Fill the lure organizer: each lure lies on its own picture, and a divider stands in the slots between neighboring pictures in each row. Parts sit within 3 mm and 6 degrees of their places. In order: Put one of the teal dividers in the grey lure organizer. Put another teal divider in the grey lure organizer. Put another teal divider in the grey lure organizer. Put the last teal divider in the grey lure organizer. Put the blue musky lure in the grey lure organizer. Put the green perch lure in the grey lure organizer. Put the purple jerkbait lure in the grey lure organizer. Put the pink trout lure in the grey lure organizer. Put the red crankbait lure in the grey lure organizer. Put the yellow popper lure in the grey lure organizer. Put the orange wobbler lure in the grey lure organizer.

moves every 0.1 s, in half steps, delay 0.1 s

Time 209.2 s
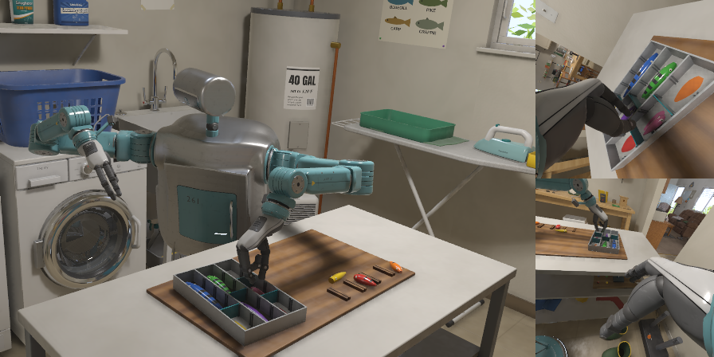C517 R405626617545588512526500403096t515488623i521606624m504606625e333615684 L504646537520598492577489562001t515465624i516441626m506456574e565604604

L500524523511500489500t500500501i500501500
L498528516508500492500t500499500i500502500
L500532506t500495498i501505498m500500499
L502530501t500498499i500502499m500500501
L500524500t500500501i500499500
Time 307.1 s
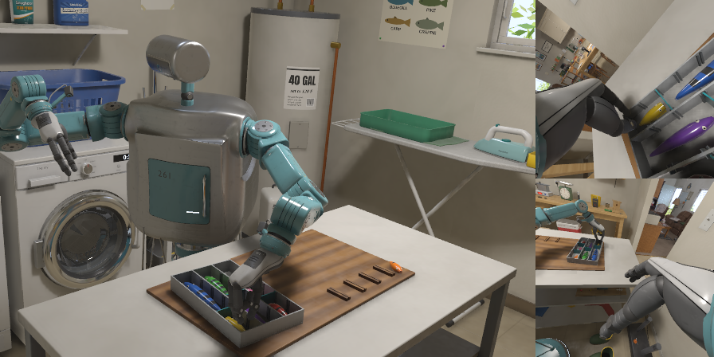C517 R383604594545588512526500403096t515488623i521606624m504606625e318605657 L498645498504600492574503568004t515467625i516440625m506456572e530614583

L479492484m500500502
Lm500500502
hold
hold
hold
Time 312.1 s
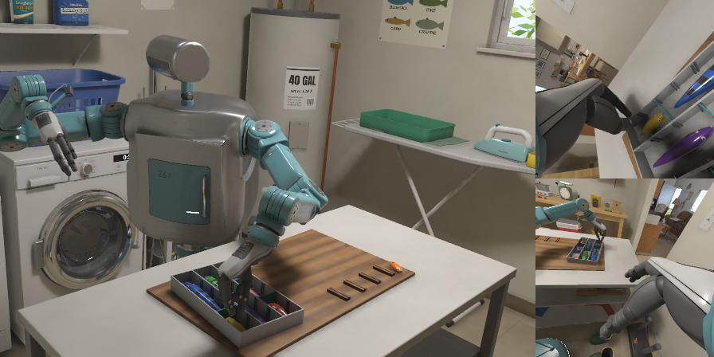C517 R383604594545588512526500403096t515488623i521606624m504606625e318605657 L494644497508599489578500562000t515463625i516443626m506457574e528612582

hold
L501500498500500500500
hold
hold
hold
L488500515499500498500
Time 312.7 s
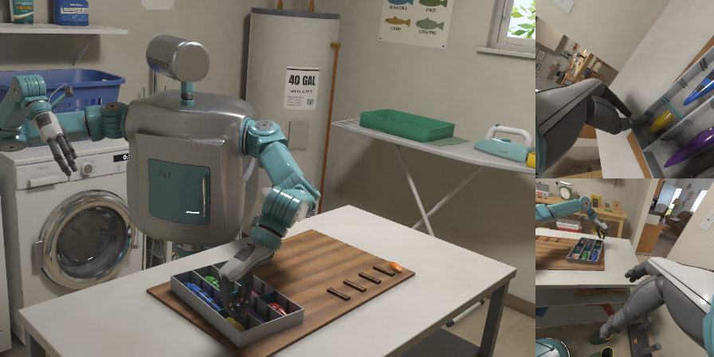C517 R383604594545588512526500403096t515488623i521606624m504606625e318605657 L495644496508599490579500562000t515463625i516443626m506457574e526611581

L474500534495500496500t500503500i499497500
L459500553493500496500
L451500565490500497500
L452500563492500498500
L456500554493502496500
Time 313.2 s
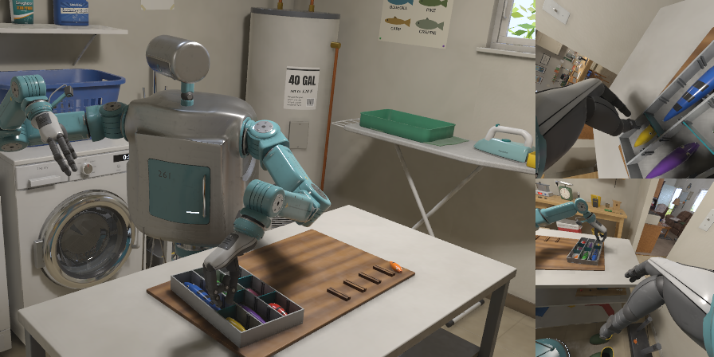C517 R383604595545588512526500403096t515488623i521606624m504606625e318605657 L483643510512598482578502562002t515466625i516441626m506457574e535620587

L466500540
L478500529496500499500
L488500515498500499500
hold
hold
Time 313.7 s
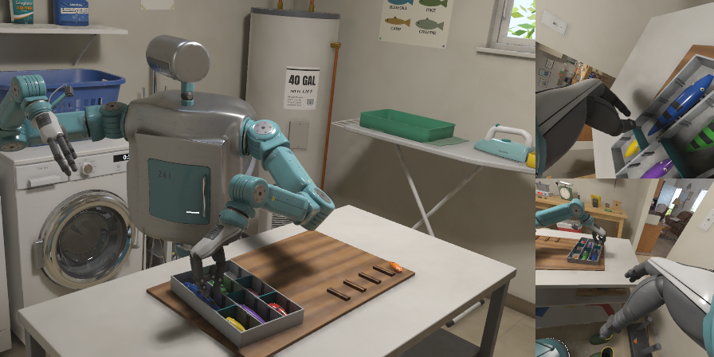C517 R383604594545588512526500403096t515488623i521606624m504606625e318605657 L479644516513597480579502562002t515466625i516441626m506457574e537622589

hold
hold
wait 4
L493504517514500508500t501497499i501503499
L487508534529498516500t501493498i501507498m500500499
L482512545537498523500t500498499i500502499m500499500
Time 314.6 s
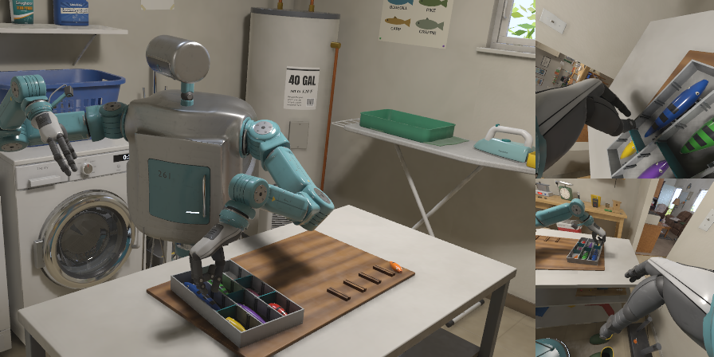C517 R383604594545588512526500403096t515488623i521606624m504606625e318605657 L478644519508599490579500562000t515463624i516444625m506457574e536622589

L481512547541498524500t500496499i500504499m500500499
L482514549541498524500t501494498i501506498m500500497
L483516545537498523500t501492498i501508498
L490524530525500515500i501506498m500500497
L494530513t500501501i500499501m500500497
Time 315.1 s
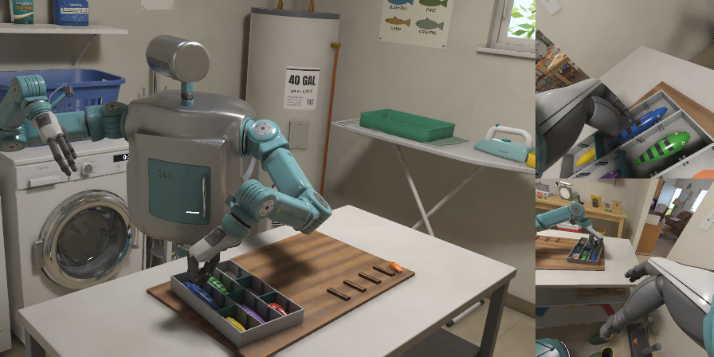C517 R383604594545588512526500403096t515488623i521606624m504606625e318605657 L473649532489597522578495562000t516459623i517448624m506457570e535626590

L497524503504500501500t499504501i499496501m500500502
L500516500502500501500m500501503
L501508498t500502501
Lm500500502
Lm500499502
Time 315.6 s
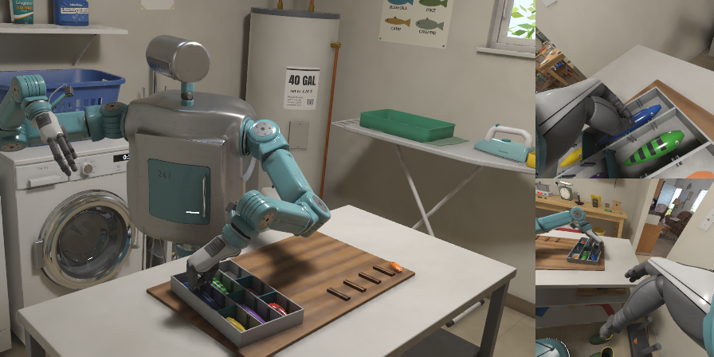C517 R383604594545588512526500403096t515488623i521606624m504606625e318605657 L472652532488596524578495562000t515462624i516444625m507457574e535628591

hold
hold
L502500499497500503500
L502500499494500507500
L502496499
L501486498
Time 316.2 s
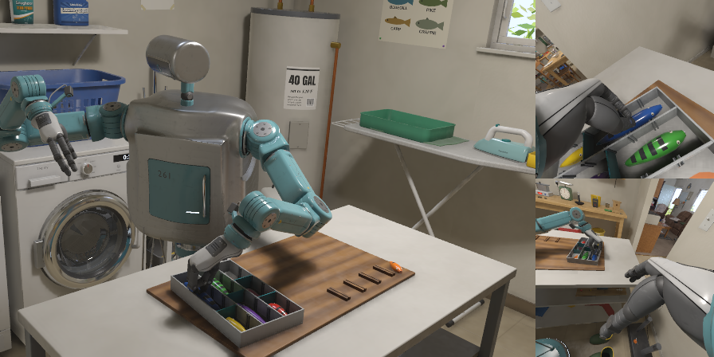C517 R383604594545588512526500403096t515488623i521606624m504606625e318605657 L473652532485597521578498562000t515462624i516444625m507456574e536629592

L502470494496500499500
L503458490491500494500
L509466475479500484500
L515480461467500476500
L520490451462500473500
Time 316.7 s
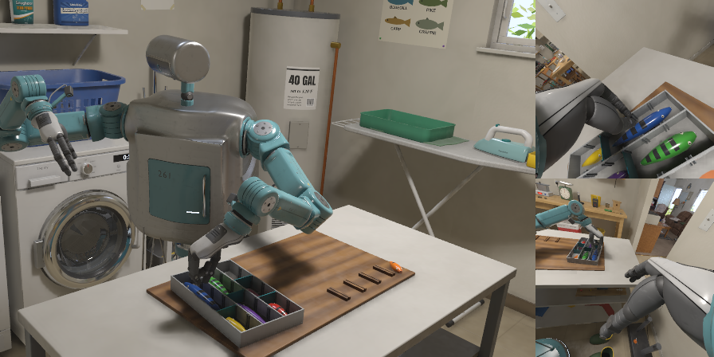C517 R383604594545588512526500403096t515488623i521606624m504606625e318605657 L475645525498600503578500562000t515462624i516444625m507456574e536624589

L518494451462502473500
L515496459465502478500
L510496470472500482500
L507498483484500489500
hold
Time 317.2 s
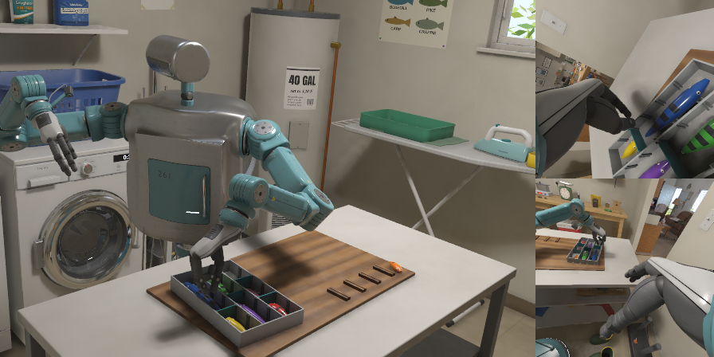C517 R383604594545588512526500403096t515488623i521606624m504606625e318605657 L479643516513597480579502561000t515462624i516444625m507456574e536622589

hold
hold
L493504517514498508500
L487508534529498516500
L484512543537498523500e500500500
L483514547541498524500
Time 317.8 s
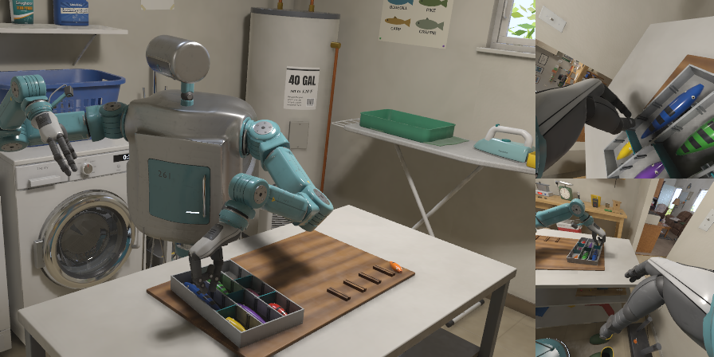C517 R383604594545588512526500403096t515488623i521606624m504606625e318605657 L477645521506600493578500562000t515462624i516444625m507456574e536623589

L483514547541500524500
L482516545537500523500
L490524528525500515500
L496530514511500507500
L499524504
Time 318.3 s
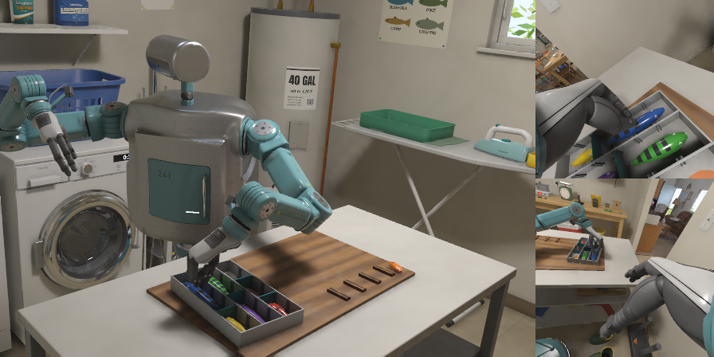C517 R383604594545588512526500403096t515488623i521606624m504606625e318605657 L473650532488597523578495562000t515462624i516444625m507456574e536626590

L500516500502500501500
hold
L498504499
hold
L500500500
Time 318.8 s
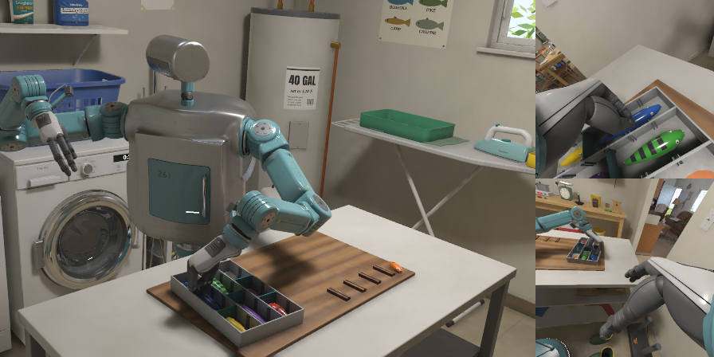C517 R383604594545588512526500403096t515488623i521606624m504606625e318605657 L472653532488596524578495562000t515462624i516444625m507456574e535627591

hold
L500500500498500501500
L501500498495500505500
L503496497495500505500
L502492499
L501478498
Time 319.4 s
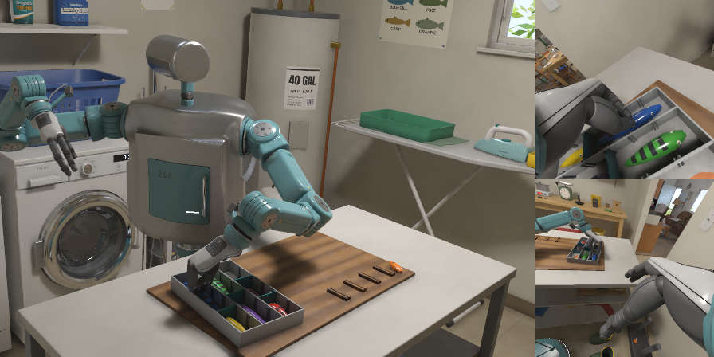C517 R383604594545588512526500403096t515488623i521606624m504606625e318605657 L473652532486597521579498562000t515463625i516444625m507456574e536628591

L502462494497500497500
L507460483486500490500
L513474466472500482500
L517486455463500475500
L518494451460500472500
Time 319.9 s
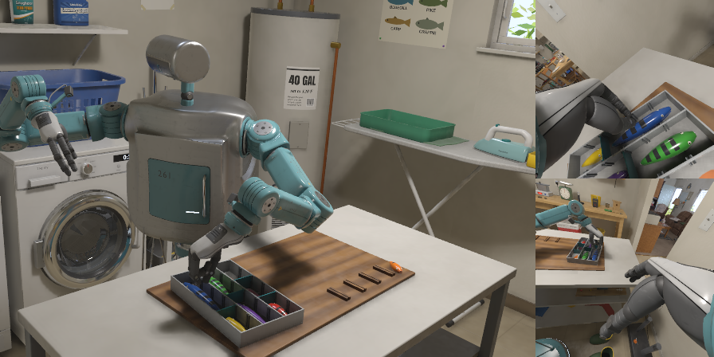C517 R383604594545588512526500403096t515488623i521606624m504606625e318605657 L476645525497600504578500562000t515463625i516444625m507456574e536623589

L516494457462500473500
L514496464468500479500
L509496475479502486500
hold
hold
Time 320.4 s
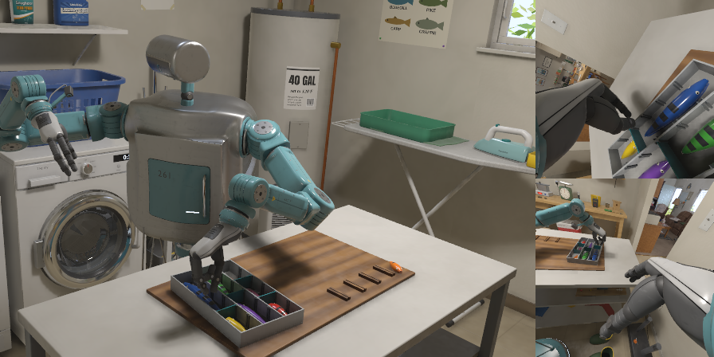C517 R383604594545588512526500403096t515488623i521606624m504606625e318605657 L479643516513597480579502561000t515462625i516444625m507456574e536622589

hold
hold
hold
L500502500
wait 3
L518500511502486501500t500506500i499494500
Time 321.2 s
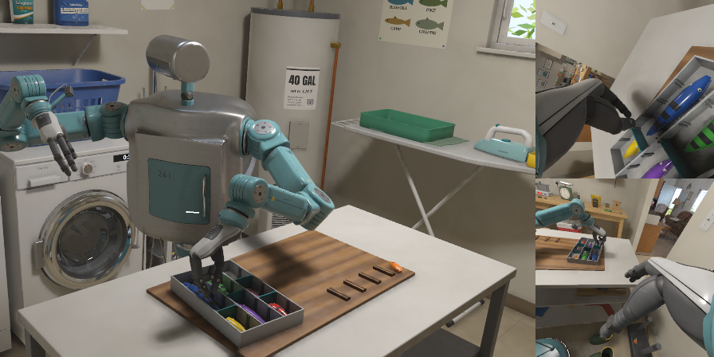C517 R383604594545588512526500403096t515488623i521606624m504606625e318605657 L479644516513597480579502561000t515462625i516444625m507456574e536622589

L539500525503472503500t500512500i499488500
L562502540505458505500t500513500i499487500
L577502550508448508500
L586502557508444510500
L587500559507442512500
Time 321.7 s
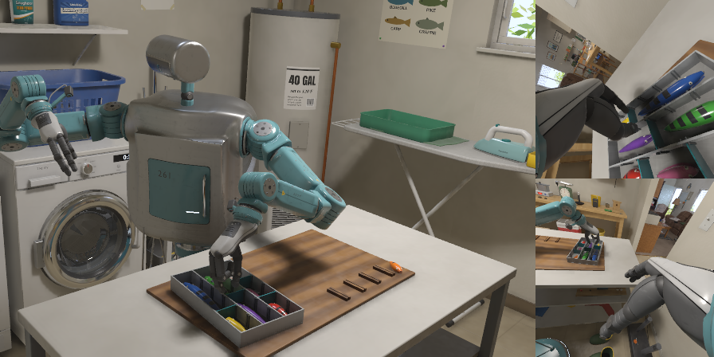C517 R383604594545588512526500403096t515488623i521606624m504606625e318605657 L493644525513599489554502584017t515475625i515431625m507456574e551623598

L587502559507440512500
L589502560505440512500
L589502560505440512500e570454569
L591502560503438513500
L589502560501440513500
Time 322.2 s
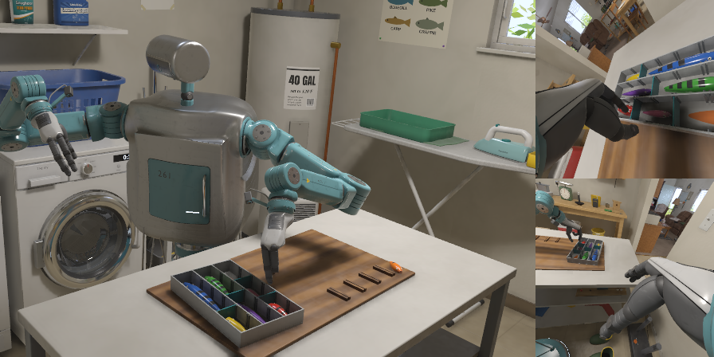C517 R383604594545588512526500403096t515488623i521606624m504606625e318605657 L516644541505600498503502600018t515476624i515430625m507456574e569613617

L584502558499442512500
L583500560499442512500e530330572
L586500563496440514500e507334572
L592500565494438513500e495372573
L592500565493440511500e489410570
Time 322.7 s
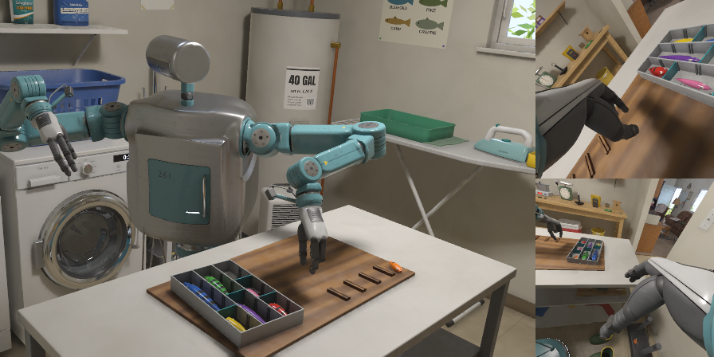C517 R383604594545588512526500403096t515488623i521606624m504606625e318605657 L541645559494600495446501584018t515476624i515430625m507456574e576575636

L593502563493440511500
L590502564491440510500
L588502566492440508500
L586502565490438506500
L586502563490440506500
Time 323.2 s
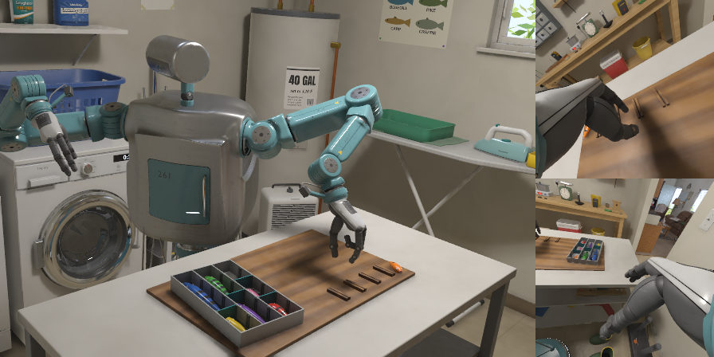C517 R383604595545588512526500403096t515488623i521606624m504606625e318605657 L563646574491598483413500549018t515476624i515430625m507456574e573562653

L586502563489440503500
L584502564489440503500
L581502561489442501500
L572502555490450499500
L560502545492458498500
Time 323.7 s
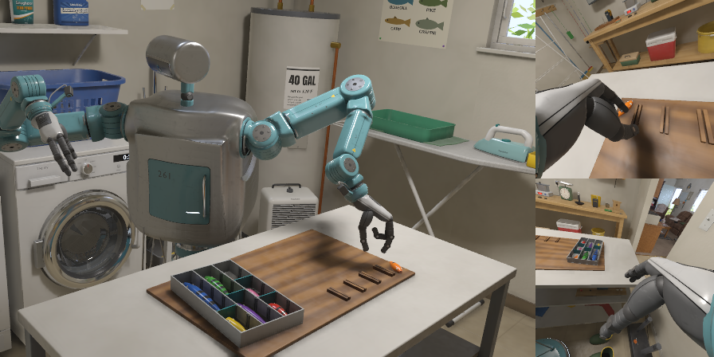C517 R383604594545588512526500403096t515488623i521606624m504606625e318605657 L585646590500595470400499497018t515476624i515430625m507456574e570559663

L544502535494468498500
L533500524496476499500
L517500513498486499500
hold
hold
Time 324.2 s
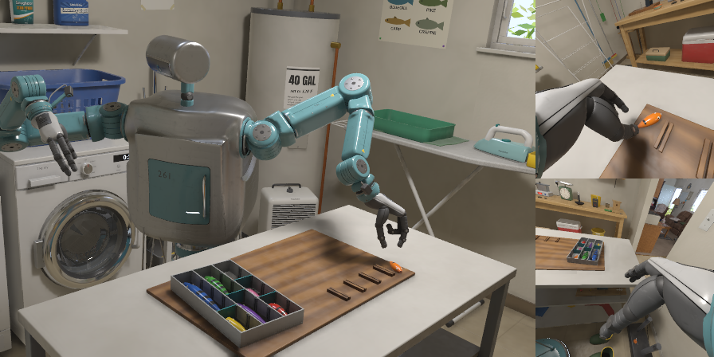C517 R383604594545588512526500403096t515488623i521606624m504606625e318605657 L594646597508594467403499474018t515476624i515430625m507456574e570559665

hold
hold
L504512485
L506524471
L509532461
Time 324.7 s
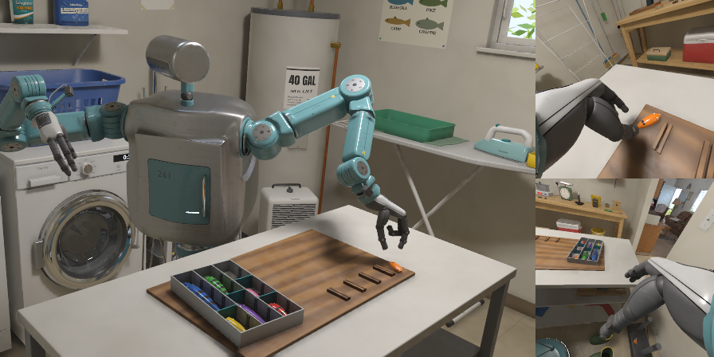C517 R383604595545588512526500403096t515488623i521606624m504606625e318605657 L595649594508594467403499474018t515476624i515430625m507456574e572561661

L511534461
L508534469
L504532478
L503524488
L501518496
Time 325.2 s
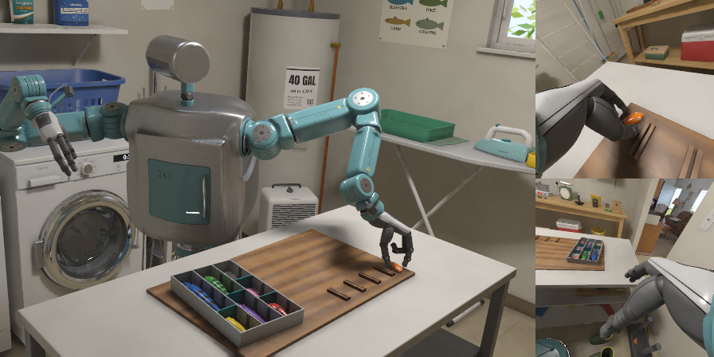C517 R383604594545588512526500403096t515488623i521606624m504606625e318605657 L597657587508594467403500474018t515476624i515430625m507456574e575568653

hold
hold
L498504499500502500500
hold
Lt499502500
Lt499496500i500504500
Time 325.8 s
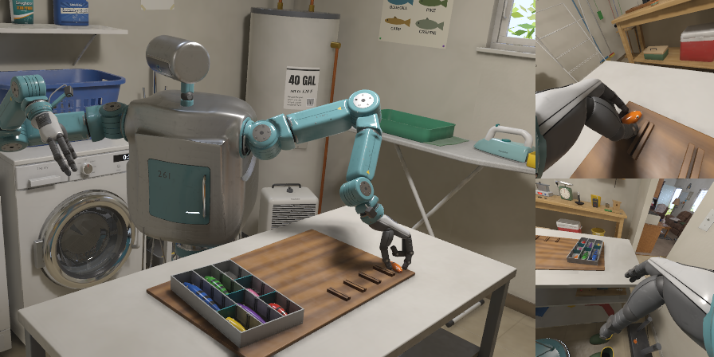C517 R383604595545588512526500403096t515488623i521606624m504606625e318605657 L597658587508594467403500475017t516475624i515430625m507456574e576569653

hold
hold
Lt500495500i500505500
hold
Lt499495500i500505500
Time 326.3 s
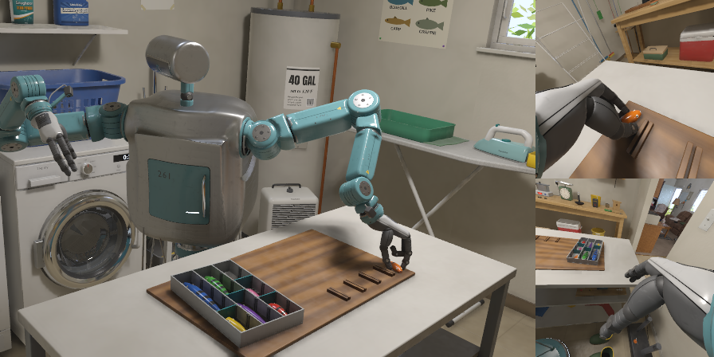C517 R383604595545588512526500403096t515488623i521606624m504606625e318605657 L596658587508594467403499475011t516472625i515436625m507456574e576569653

Lt499494500i500505500
Lt499498500i500501500
Lt500494498i501504498m500500499
Lt500493498i501505498m500500497
Lt500491498i501506499
Lm500500497
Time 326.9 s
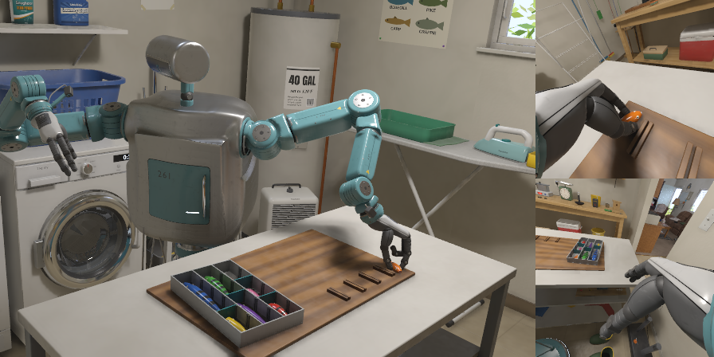C517 R383604595545588512526500403096t515488623i521606624m504606625e318605657 L596658587508594467403499475009t516471625i516438625m507456573e576569653

Lm500500497
Lm500500497
L502504501m500500497
hold
Lm500500498
hold
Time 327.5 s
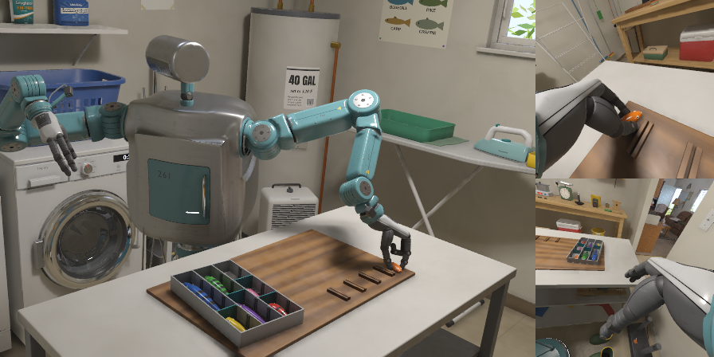C517 R383604595545588512526500403096t515488623i521606624m504606625e318605657 L596658587508594467403499475008t516470625i516438626m507456567e576569653

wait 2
L502504501
hold
L502502501
L502498501
L502482501
L502458501t500494498
L503444503500514500500i500505498
L507446504500534500500m500500501
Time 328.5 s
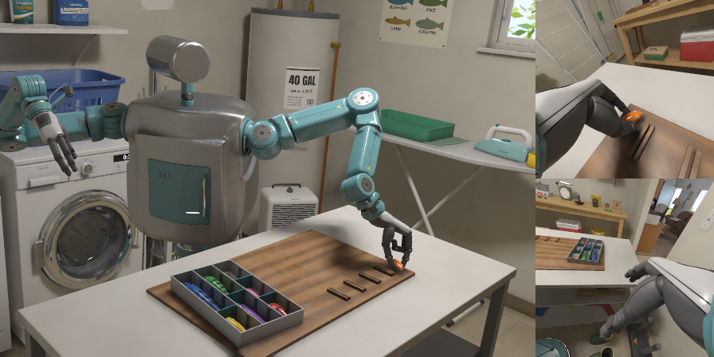C517 R383604594545588512526500403096t515488623i521606624m504606625e318605657 L597651587507594467402499479008t515470625i515438626m507456567e574564657

L513460506500548500500
L517480507500556500500
L517494507498562499500
L517500507498562499500
L517500507500562500500
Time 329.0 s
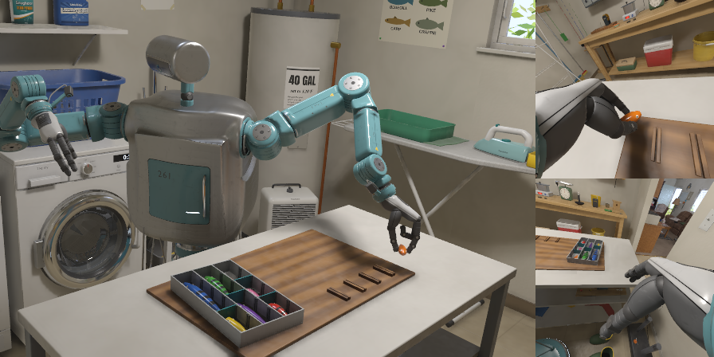C517 R383604595545588512526500403096t515488623i521606624m504606625e318605657 L600645589490594467404500529008t515470624i515437625m507456568e568557668

L515500504500562500500
L514508504500558500500
L512522503500550500500t501494499i501507499
L508538502499536502500m500500499
L502550501i501507498
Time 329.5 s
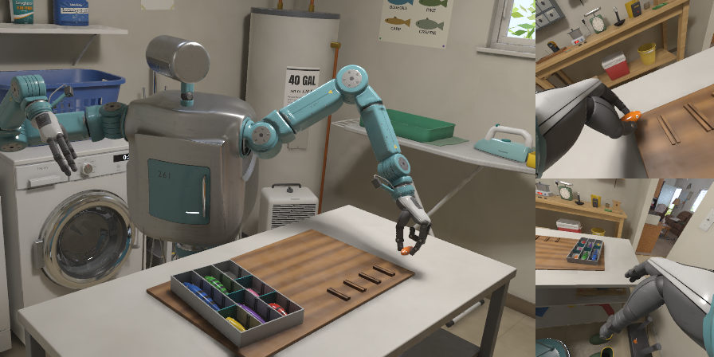C517 R383604594545588512526500403096t515488623i521606624m504606625e318605657 L603650590476594476428499569008t516470625i515437626m507456568e568554659

L498548499
L499536498i501506498
L501522498i501505499
Lm500500501
Lt500494499
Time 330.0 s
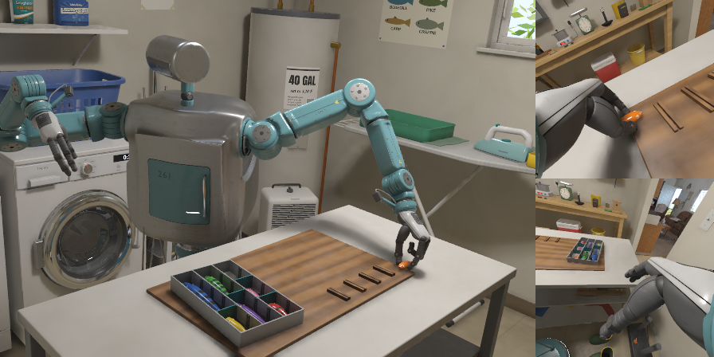C517 R383604594545588512526500403096t515488623i521606624m504606625e318605657 L603658590475594476429499570008t516470625i516438626m507456567e572562661

hold
L498502499
hold
hold
L500502500500502500500t500496499i500504499
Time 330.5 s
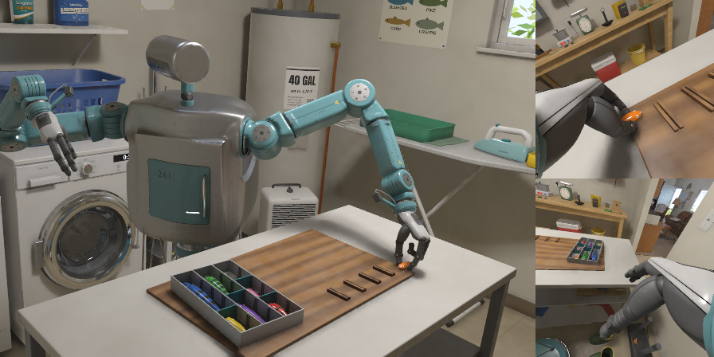C517 R383604595545588512526500403096t515488623i521606624m504606625e318605657 L603658590476594476429499570008t516469625i516437626m507456568e572562662

Lt500499500i500501500
L500502500500500500500t500501500i500499500
Lt500502500i500499500
Lt500502500i500498500
Lt500503500i500497500
Lt500505500i500494500m500500501
Lt499505500m500501503
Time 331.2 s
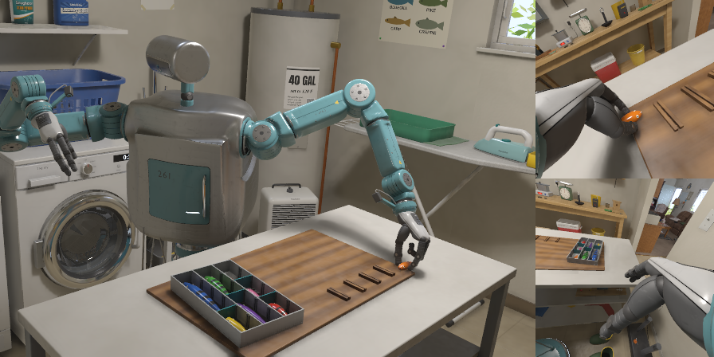C517 R383604594545588512526500403096t515488623i521606624m504606625e318605657 L603658590476594476429500571012t516472625i516434626m507456568e572562662

Lm500501504
Lt498503499i499498499
L502502501m499500502
L510498509504500495500m499500502
L518496517508500492500t499500500m499499502
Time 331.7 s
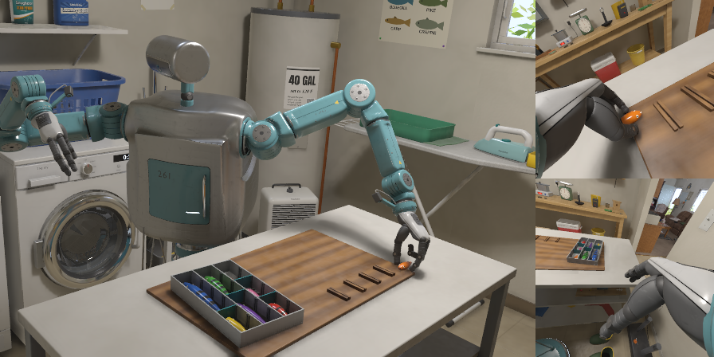C517 R383604594545588512526500403096t515488623i521606624m504606625e318605657 L604658591477594477429500571018t515476624i515430625m506457572e572562662

L518500519508500492500t501494499i501505499m500500501
L515506514506500493500t501489498i501510498m500500497
L508506508504500495500t500500501i500500501m500500501
Lt500502501i500498501
L500500500t500498500i500502500m500500501
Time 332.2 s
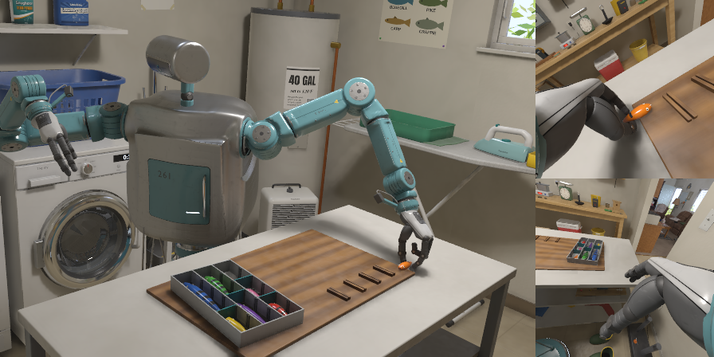C517 R383604594545588512526500403096t515488623i521606624m504606625e318605657 L607658594482597482429500571010t515471624i516434625m506457572e571561661

Lt500502500i500499500m500499501
hold
Lt500498501i500502501
L501500498500502500500t500497501i499503501
L501500498500504500500t500496500i500504500
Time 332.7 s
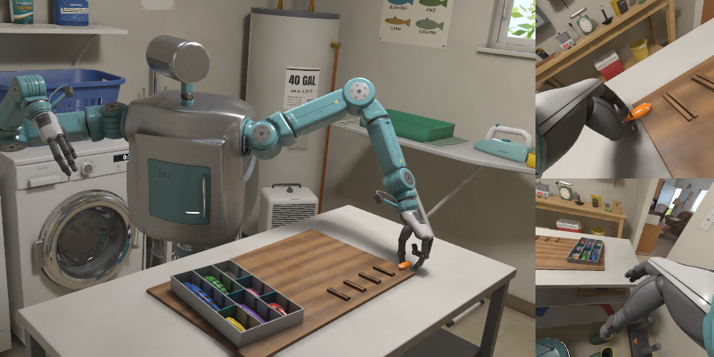C517 R383604594545588512526500403096t515488623i521606624m504606625e318605657 L607658594482597482429500571010t515471624i516435626m506456574e571561661

L501500498500504500500t500495500i500506500
L501500498t500495500i501507500
hold
Lt500495500i501506500
Lt500498499i500504499
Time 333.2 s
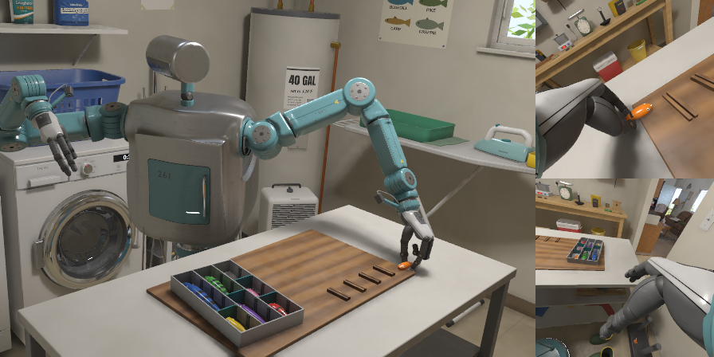C517 R383604594545588512526500403096t515488623i521606624m504606625e318605657 L607658594481597482431500572002t515466625i516441626m506456574e571560660

Lt500496498i500505498m500500498
Lm500500497
Lt500493499i501506499
Lm500500497
L500496500m500500497
